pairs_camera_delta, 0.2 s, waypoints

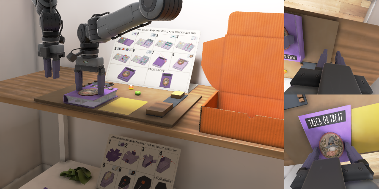R -196 -20 1198, -3 96 28, 91 14 -39, 86. L -361 -80 1278, -4 96 28, -91 -15 40, 29. Base. Camera 376, 3 -96 -28

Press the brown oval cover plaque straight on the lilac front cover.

R: position x=+0 y=-7 z=-2 rotation rx=+0.0 ry=+0.0 rz=-0.1
